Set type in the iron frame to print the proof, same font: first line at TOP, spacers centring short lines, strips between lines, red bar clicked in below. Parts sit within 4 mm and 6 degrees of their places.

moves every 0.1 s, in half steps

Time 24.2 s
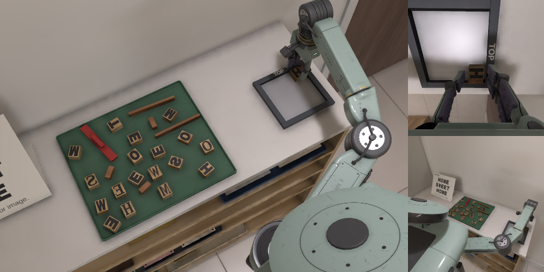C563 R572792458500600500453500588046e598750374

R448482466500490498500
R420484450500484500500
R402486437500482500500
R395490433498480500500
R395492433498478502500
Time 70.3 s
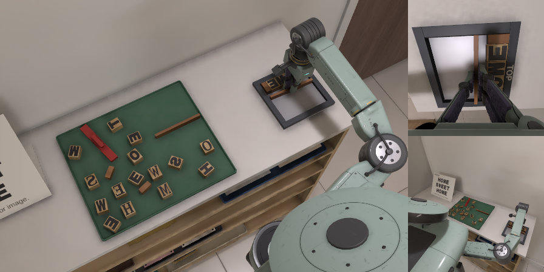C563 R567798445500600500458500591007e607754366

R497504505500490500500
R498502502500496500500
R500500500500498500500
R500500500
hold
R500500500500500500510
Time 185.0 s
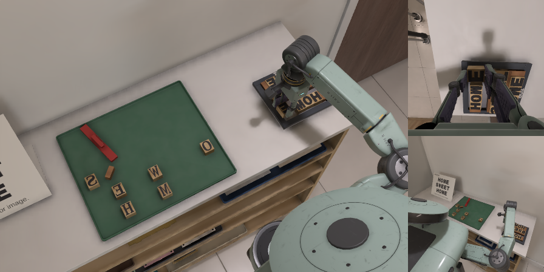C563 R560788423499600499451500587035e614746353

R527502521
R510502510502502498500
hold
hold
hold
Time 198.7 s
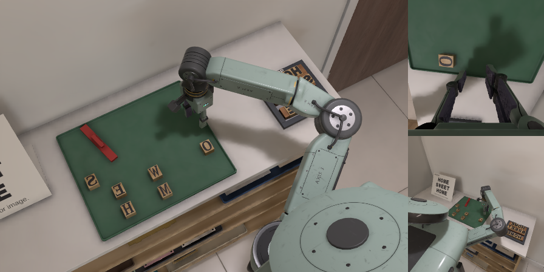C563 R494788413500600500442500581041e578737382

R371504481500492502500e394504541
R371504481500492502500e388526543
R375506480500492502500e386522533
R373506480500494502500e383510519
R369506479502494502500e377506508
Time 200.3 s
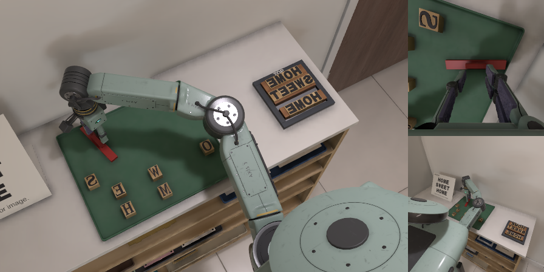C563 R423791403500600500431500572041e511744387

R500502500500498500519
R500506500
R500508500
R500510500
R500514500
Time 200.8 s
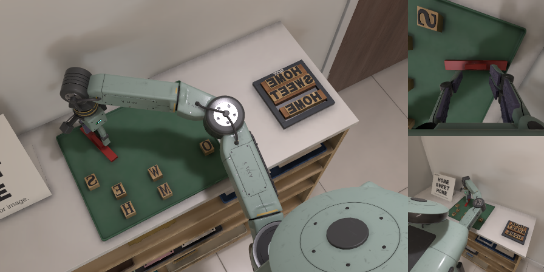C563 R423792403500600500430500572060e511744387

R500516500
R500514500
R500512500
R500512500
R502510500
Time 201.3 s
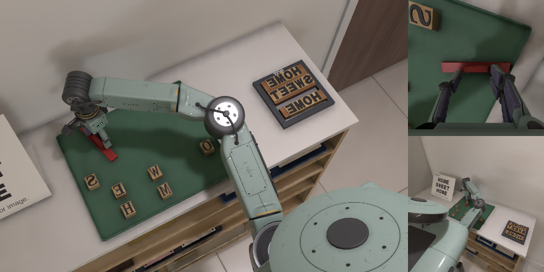C563 R423796403500600500430500572060e511746388

R502506500
hold
hold
R500500500500500500460
R500500500500500500460
R500500500500500500460
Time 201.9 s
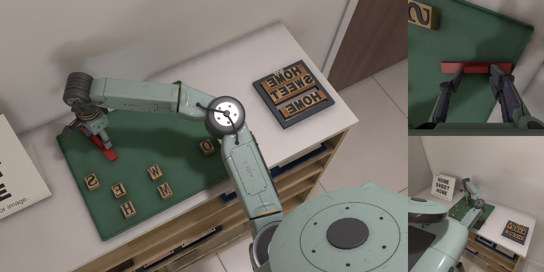C563 R423797403500600500430500572055e512746388

R500500500500500500460
R500500500500500500460
R500500500500500500490
R500500500500500500490
R500500500500500500490
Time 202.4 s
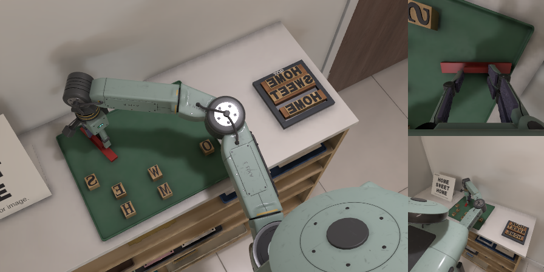C563 R423797403500600500430500572049e512746388

R500498500
R500490500
R500480500
R500468500
R500464500
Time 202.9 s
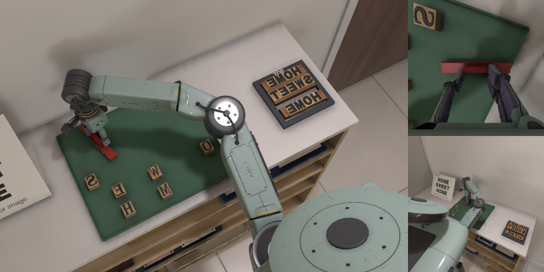C563 R423793403500600500430500572049e511745387

R511472502500504500500
R528480504500510500500
R561484509500520500500
R597486512500532500500
R622488515498542500500
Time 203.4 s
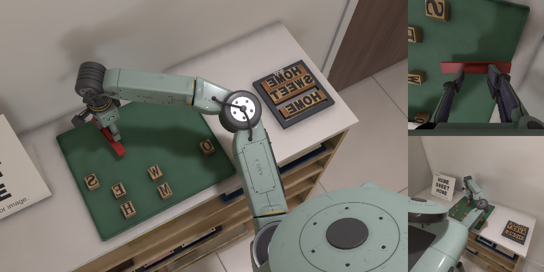C563 R435787404499600501442499581049e524740390

R632488516498546498500
R634490516498546498500
R634494516498544498500
R639496517498546498500e624512487
R637496517498546498500e620518480
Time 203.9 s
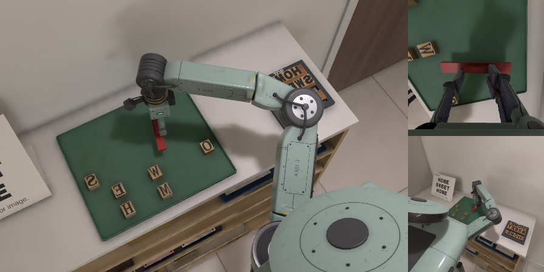C563 R472785408499600501480499598049e560737388

R637500517498546498500e616508467
R632500516498546498500
R634502516500546498500
R637502517500546498500
R637504517498546498500
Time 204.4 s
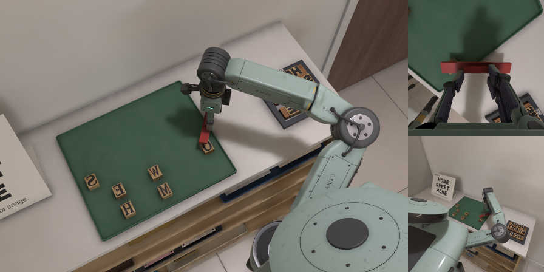C563 R508785412499600501523499597049e590738375

R637504517498546498500
R637506517500548498500
R635506518500548498500
R634506516500546498500
R632506516500544498500
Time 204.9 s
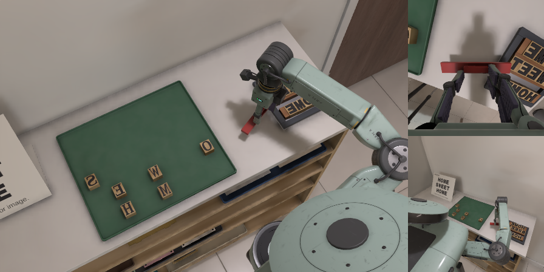C563 R542787416499600500559500580049e611740355

R632504516500544500500
R628504515500544500500
R607504514500536498500
R580504511500528498500
R553504507502518498500
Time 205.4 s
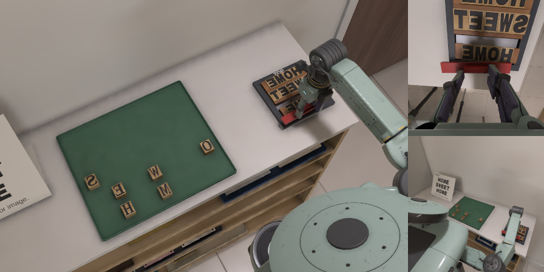C563 R577788420499600500586501550049e619743342

R523504503502508498500
R507502503
hold
R500500500
hold
R500502500
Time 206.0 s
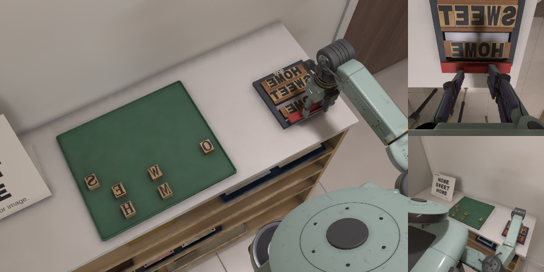C563 R580788420501600500588499547049e620743341

R500512500
R500520500
R498520500
R498516502
R495510507
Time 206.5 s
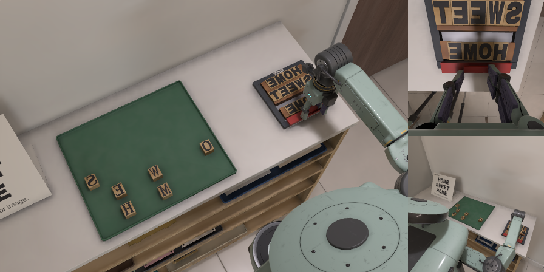C563 R580793420500600500588500547049e620745341

R493504514
R490500519
R490498519
R491498516
R494500511
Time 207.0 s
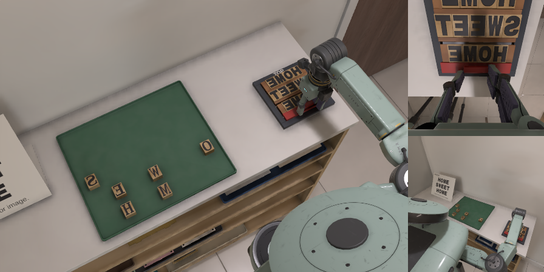C563 R577793425500600500588500547049e618745345

R495500507500500502500
R497500505499500504500
R501502504497500505500
R502504502497500505500
R502504502499500504500
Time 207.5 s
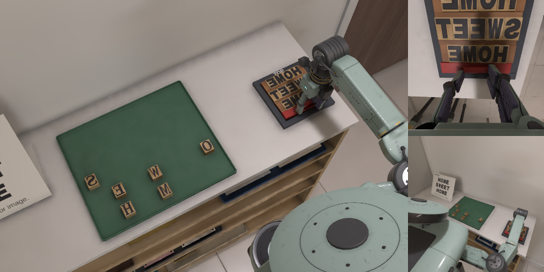C563 R577794426497600498588504547049e618746347

R505502503
R503502503502500498500
R500502500503500495500
R500502498503500495500
R501502496
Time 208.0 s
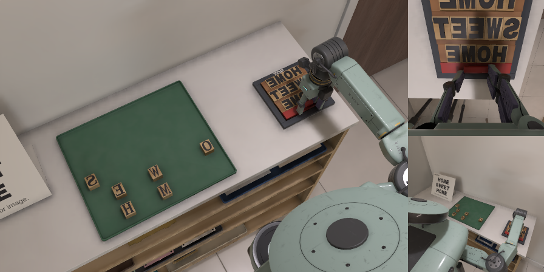C563 R578794426499600500588501547049e618746346

R502506498
R500508498
R498508498500500498500
R498508500
hold
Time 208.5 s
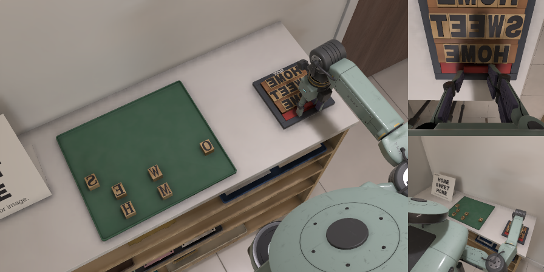C563 R577796426500600500588500547049e618746346

hold
hold
R500504500
R502508500
R502510500
R500514500
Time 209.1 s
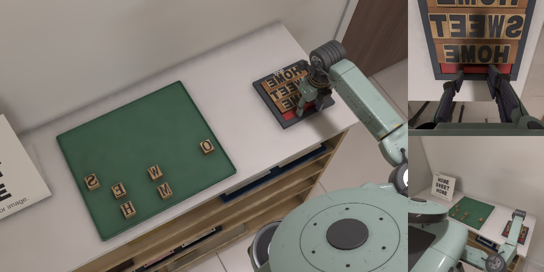C563 R577796426500600500588500547049e619746346

R500518500500500500500
R500520500
R502522500
hold
R500522500
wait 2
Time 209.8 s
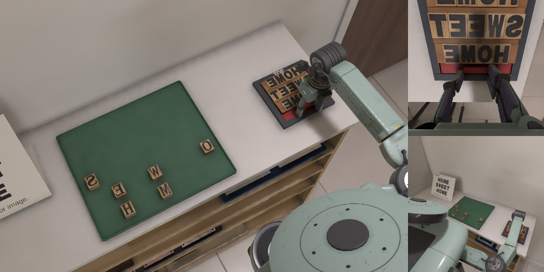C563 R577797426500600502588499547049e619747345

R500514500
R500506500
R500502500
R500498500
R500496500
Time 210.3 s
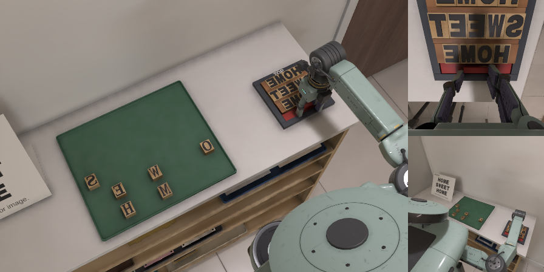C563 R577797426500600501588500547049e619747346

hold
hold
R500500500
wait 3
R500500500500500500513
hold
hold
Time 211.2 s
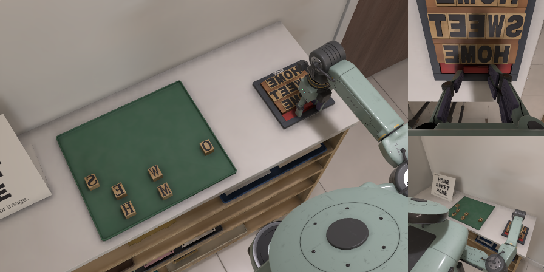C563 R577797426500600501588499547056e619746346

hold
hold
hold
R500494500
R500482500
R500472500
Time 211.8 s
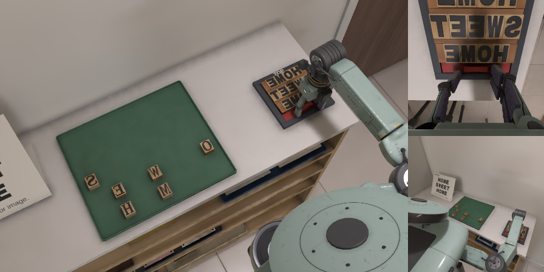C563 R578795426500600501588499547062e618746346

R500466500
R498464498
R496464493
R488458480
R475438458
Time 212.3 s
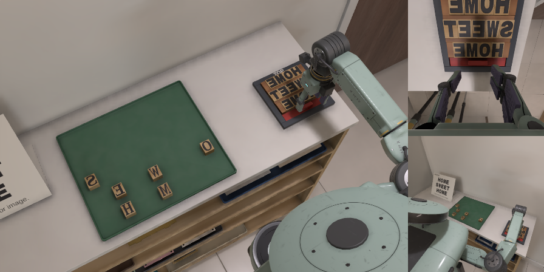C563 R576785424500600501588500547062e617741345

R463424443e500478480
R457416434e502494489
R459422433e501494494
R465440444e500496498
R475458458e498496500
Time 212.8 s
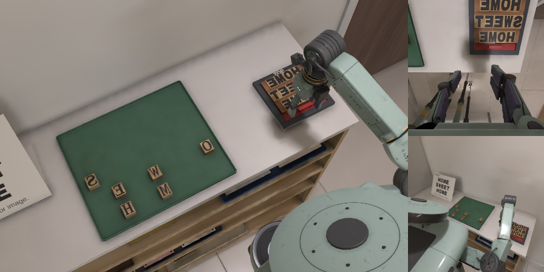C563 R566766409501600502588499547062e617737341

R485480477
R494494489
hold
hold
hold
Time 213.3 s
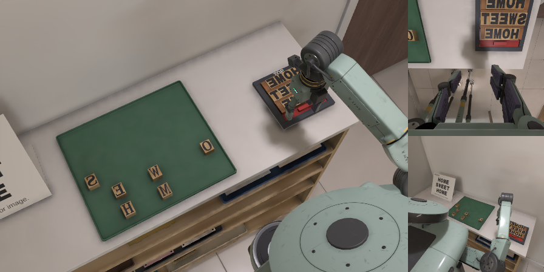C563 R563762404500600501588499547062e617736340

hold
hold
hold
hold
hold
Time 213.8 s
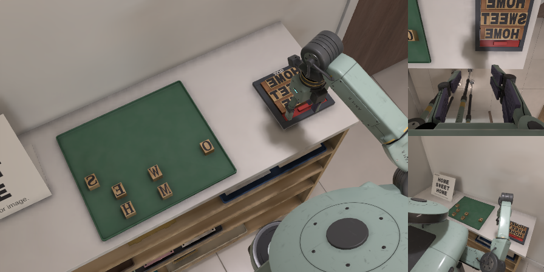C563 R563762404500600501588500547062e617736340

done
